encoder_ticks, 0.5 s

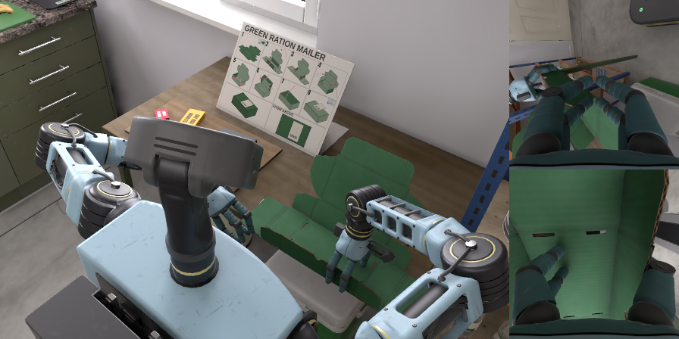R joints 100 21 -119 91 -76 67 64, 452 -67 881, -8 0 -100, -100 1 8, 81, tips 19 -48 131, 19 49 131, -19 49 131, -19 -48 131. L joints 64 80 -93 113 -47 47 91, 375 189 890, 1 -79 -62, 0 62 -79, 3, tips 19 10 131, 19 -9 131, -19 -9 131, -19 10 131. Torso joints 704. Base. Camera -209 -310 1815, 58 46 -68, 63 -77 1
3183,2285,698,3086,1186,2809,2779,81,19,-48,131,19,49,131,-19,49,131,-19,-48,131,2773,2959,993,3330,1516,2578,3082,3,19,10,131,19,-9,131,-19,-9,131,-19,10,131,704,0,0,2048

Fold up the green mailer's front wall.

3167,2277,698,3062,1195,2812,2761,82,18,-50,131,19,48,131,-19,45,132,-19,-50,131,2768,2928,987,3375,1465,2527,3150,4,19,10,131,19,-10,131,-19,-10,131,-19,10,131,704,0,0,2048
